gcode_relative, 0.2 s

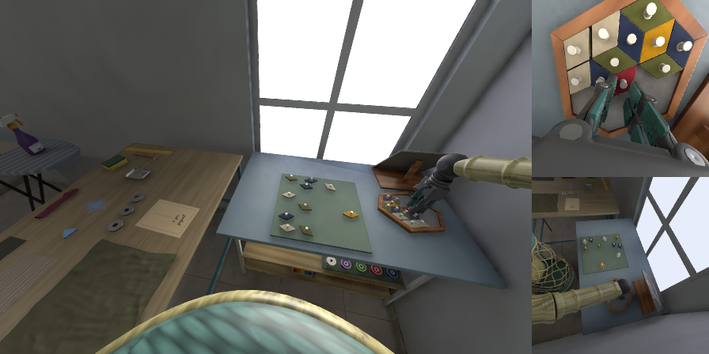R 872 -334 44, 0 1 -100, 95 31 0, 23. Camera 125 37 669, 67 33 -67, 45 -89 0

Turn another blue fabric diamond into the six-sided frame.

G91 G1 X0.2 Y2.0 Z12.8
